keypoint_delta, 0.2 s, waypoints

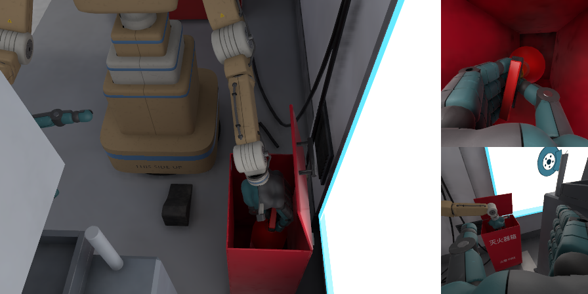R -395 700 510, 94 8 -32, -33 10 -94, 156, tips 0 -96 181, 43 93 184, 14 93 184, -14 93 184, -43 93 184. L 111 1054 506, 27 95 -14, -96 28 4, 0, tips 0 8 180, 43 -12 182, 14 -12 182, -14 -12 182, -43 -12 182. Camera 1503, -4 81 58, 100 5 0

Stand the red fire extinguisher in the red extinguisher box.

R500500501500499500500499500 L497495515498499491498499491t500480489i500505497m500505497r500505497l500505497
